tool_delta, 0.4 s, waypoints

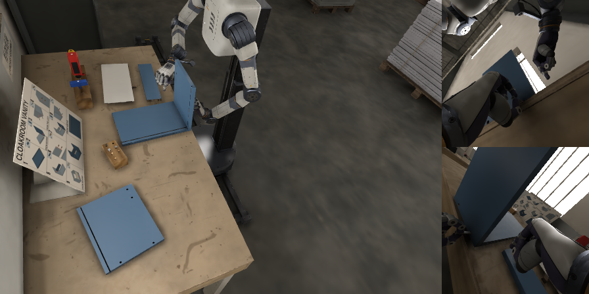R -151 973 1178, -18 88 -44, -34 -47 -82, 0, tips 21 44 80, 17 47 124, 6 44 75, -10 41 66, -23 39 60. L -47 1025 1119, -90 -8 -43, -7 100 -4, 0, tips 18 -36 106, 19 -54 109, 6 -45 63, -10 -43 56, -22 -41 51. Base. Camera 1888, 13 76 63, 99 -16 0

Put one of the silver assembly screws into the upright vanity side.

R500500500t501501500i500501501m500499500r500500501l500500500 L500500500500500500513t500510500i499488499m500500504r500500503l501502502 B500500500
